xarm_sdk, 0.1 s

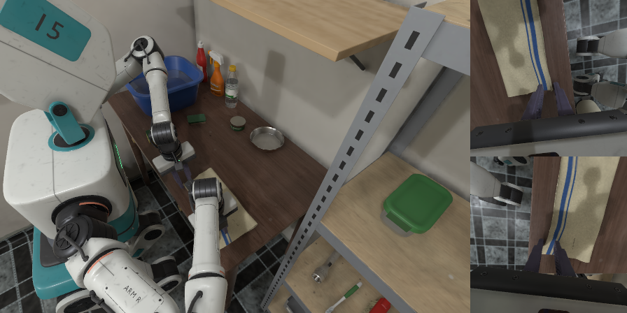R 353 -243 30, 13 2 -99, 98 14 14, 26. L 321 -7 31, 14 1 -99, -98 -14 -14, 26. Base. Camera 205 -567 769, 34 59 -73, 89 -46 5
right.set_servo_cartesian([352.9, -242.8, 29.9, 172.2, -0.1, 98.4])
right.set_gripper_position(171)
left.set_servo_cartesian([321.4, -6.7, 30.7, -171.7, -0.4, -81.7])
left.set_gripper_position(171)
base.move(0.0, 0.0, 0.0)

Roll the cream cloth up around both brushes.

right.set_servo_cartesian([351.2, -238.3, 48.6, 172.1, -0.1, 98.4])
right.set_gripper_position(258)
left.set_servo_cartesian([312.2, -4.5, 52.0, -172.3, -0.3, -81.7])
left.set_gripper_position(259)
